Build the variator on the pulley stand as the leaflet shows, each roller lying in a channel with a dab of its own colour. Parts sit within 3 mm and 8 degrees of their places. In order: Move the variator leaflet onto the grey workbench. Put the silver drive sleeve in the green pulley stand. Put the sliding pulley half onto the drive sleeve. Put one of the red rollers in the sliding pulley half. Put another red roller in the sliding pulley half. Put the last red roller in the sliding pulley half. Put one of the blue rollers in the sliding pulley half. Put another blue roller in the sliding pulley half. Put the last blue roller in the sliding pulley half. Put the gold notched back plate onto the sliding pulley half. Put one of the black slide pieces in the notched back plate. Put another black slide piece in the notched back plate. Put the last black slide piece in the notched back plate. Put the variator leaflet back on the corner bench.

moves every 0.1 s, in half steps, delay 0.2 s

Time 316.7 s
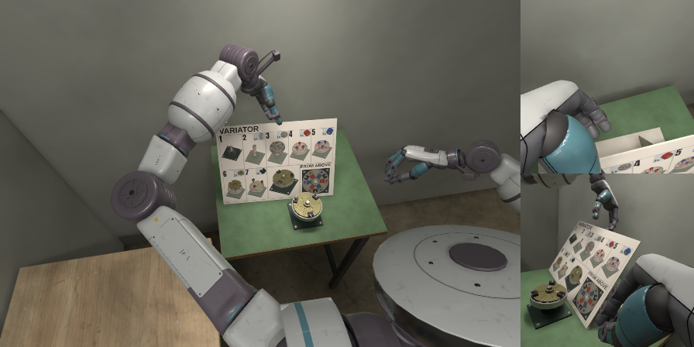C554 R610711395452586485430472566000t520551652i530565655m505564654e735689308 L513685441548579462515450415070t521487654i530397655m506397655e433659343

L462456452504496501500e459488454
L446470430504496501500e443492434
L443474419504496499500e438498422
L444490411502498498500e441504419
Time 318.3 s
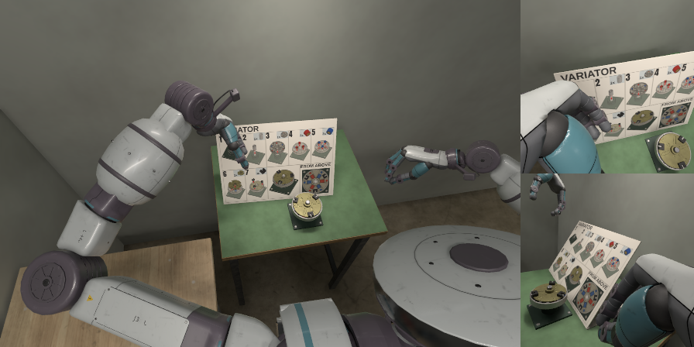C554 R610711395452586485430472566000t520551652i530565655m505564654e735689308 L487677390548580463516451414070t521487654i530397655m506397655e405658295

hold
hold
hold
Rt501498500i500501500m500503500
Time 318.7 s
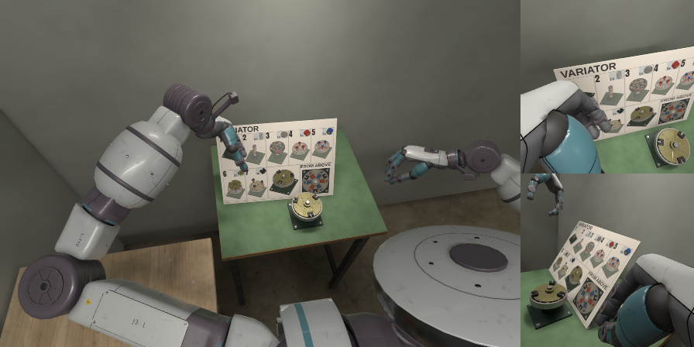C554 R610711395452586485430472566000t520551652i530565655m505564654e735689308 L487677388548579462515450415070t521487654i530397655m506397655e404658294

Rt500483502i500517502m500518502
Rt501472502i501530502m500534502
Rt501469500i500539500m500535500
Rt500474499i500524498
Rt500485499i499511498
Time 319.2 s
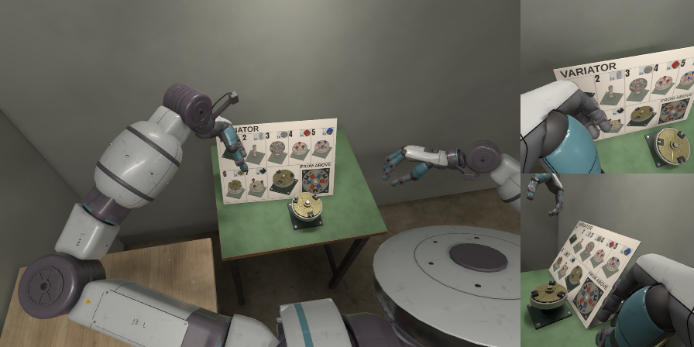C554 R610711395452586485430472566022t521537654i531580657m505580656e735689308 L487677388548579462515450415070t521487654i530397655m506397655e404658294

Rt500493500i499501499
hold
hold
hold
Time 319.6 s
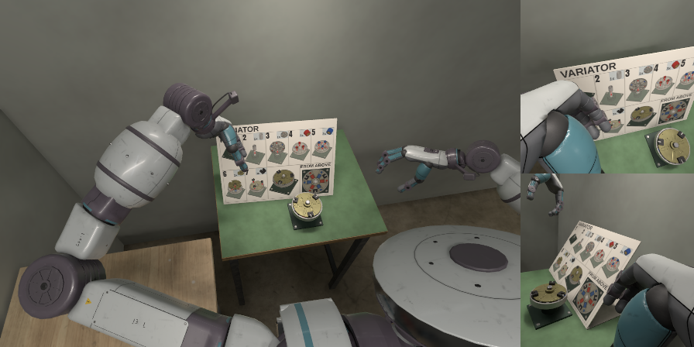C554 R610711395452586485430472566070t521513653i530604655m505603655e735689308 L487677388548579462515450415070t521487654i530397655m506397655e404658294

hold
hold
hold
hold
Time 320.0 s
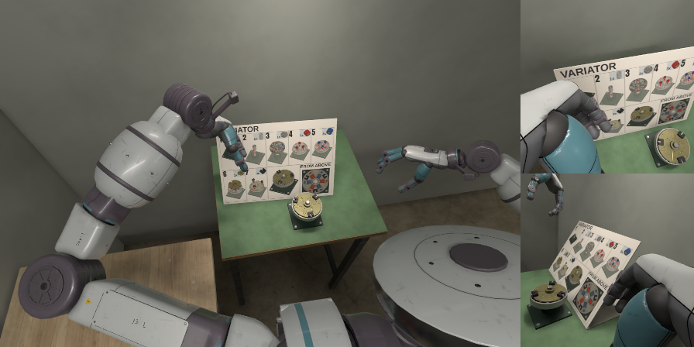C554 R610711395452586485430472566071t521512654i530603655m505603655e735689308 L487677388548579462515450415070t521487654i530397655m506397655e404658294

hold
hold
hold
hold
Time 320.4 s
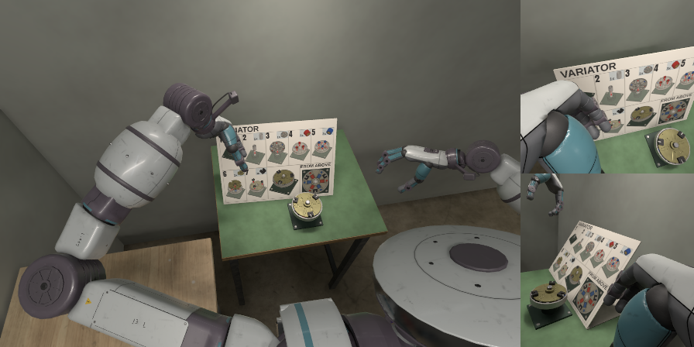C554 R610711395452586485430472566071t521512654i530603655m505603655e735689308 L487677388548579462515450415070t521487654i530397655m506397655e404658294

done
